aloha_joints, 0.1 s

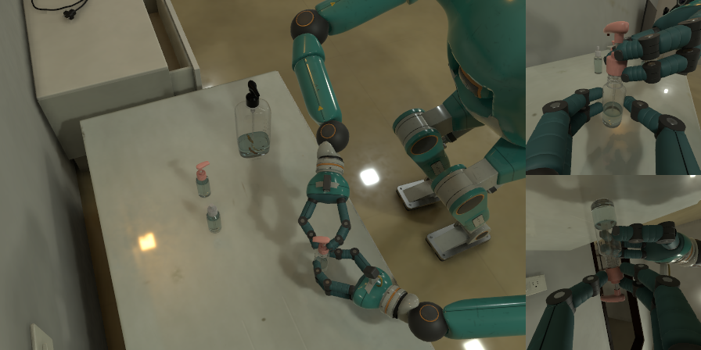R joints 106 36 -79 93 5 -22 -15, 605 198 556, 44 84 -33, -85 50 13, 14, tips 0 -15 145, 12 17 147, -12 15 146. L joints 44 60 -12 91 136 -40 1, 602 217 502, 48 -85 -21, -87 -50 3, 25, tips 0 21 145, 12 -21 146, -12 -21 146. Torso joints 132. Camera 886 600 1455, -20 -55 -81, -94 35 0
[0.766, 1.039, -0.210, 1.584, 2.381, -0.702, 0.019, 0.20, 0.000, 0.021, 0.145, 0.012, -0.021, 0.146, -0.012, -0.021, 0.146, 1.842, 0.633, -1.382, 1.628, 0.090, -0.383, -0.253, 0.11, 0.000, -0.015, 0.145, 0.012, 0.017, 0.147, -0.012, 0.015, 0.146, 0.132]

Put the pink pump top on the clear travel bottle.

[0.766, 1.039, -0.210, 1.584, 2.381, -0.702, 0.019, 0.08, 0.000, 0.008, 0.141, 0.012, -0.009, 0.142, -0.012, -0.011, 0.144, 1.828, 0.624, -1.380, 1.615, 0.080, -0.375, -0.256, 0.00, 0.000, -0.007, 0.142, 0.012, 0.008, 0.144, -0.012, 0.009, 0.144, 0.132]
